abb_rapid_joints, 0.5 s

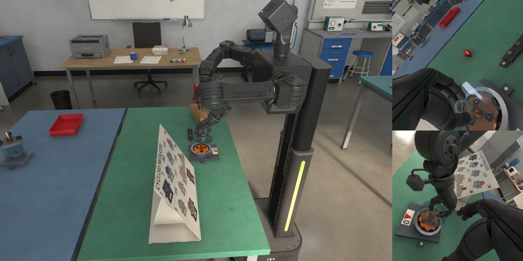R joints 86 72 -94 137 83 -48 0, 372 -151 240, 0 0 -100, 42 91 0, 81, tips 12 -10 103, 20 89 104, 5 89 105, -8 34 55, -19 34 49. L joints 93 6 -127 120 36 -73 122, 388 -35 111, -1 1 -100, -98 19 1, 20, tips 12 -21 104, 20 -53 105, 6 -53 105, -8 -35 48, -18 -35 44. Torso joints 795. Base. Camera 520 1141 854, -7 -86 -51, -100 8 0
T_ROB_R: MoveAbsJ [86.2,72.2,-94.3,136.9,83.4,-48.5,-0.2], vmax, fine, tool0;
T_ROB_R: g_MoveTo 80.6;
T_ROB_R: Set_thumb [12.5,-10.3,103.3];
T_ROB_R: Set_index [20.4,88.8,104.2];
T_ROB_R: Set_middle [4.9,89.1,105.1];
T_ROB_R: Set_ring [-8.5,34.0,55.1];
T_ROB_R: Set_little [-18.7,33.8,48.9];
T_ROB_L: MoveAbsJ [93.1,6.5,-126.7,119.6,36.3,-73.3,122.4], vmax, fine, tool0;
T_ROB_L: g_MoveTo 19.8;
T_ROB_L: Set_thumb [12.4,-20.7,104.2];
T_ROB_L: Set_index [20.3,-53.2,105.2];
T_ROB_L: Set_middle [5.5,-53.0,105.1];
T_ROB_L: Set_ring [-8.2,-35.4,48.0];
T_ROB_L: Set_little [-18.0,-34.9,44.3];
Set_torso [794.7];
Set_base [0.0,0.0,0.0];

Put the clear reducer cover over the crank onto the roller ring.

T_ROB_R: MoveAbsJ [86.3,72.2,-94.2,136.9,83.5,-48.5,-0.2], vmax, fine, tool0;
T_ROB_R: Set_thumb [12.3,-10.3,103.3];
T_ROB_R: Set_middle [4.8,89.3,105.1];
T_ROB_R: Set_ring [-8.5,34.3,54.6];
T_ROB_R: Set_little [-18.5,34.0,48.2];
T_ROB_L: MoveAbsJ [91.4,6.0,-128.1,116.0,34.2,-70.7,121.7], vmax, fine, tool0;
T_ROB_L: g_MoveTo 5.1;
T_ROB_L: Set_thumb [13.0,-28.8,102.7];
T_ROB_L: Set_index [19.7,-49.9,104.3];
T_ROB_L: Set_middle [5.3,-49.8,104.3];
T_ROB_L: Set_ring [-8.4,-34.7,48.4];
T_ROB_L: Set_little [-17.0,-34.2,44.8];
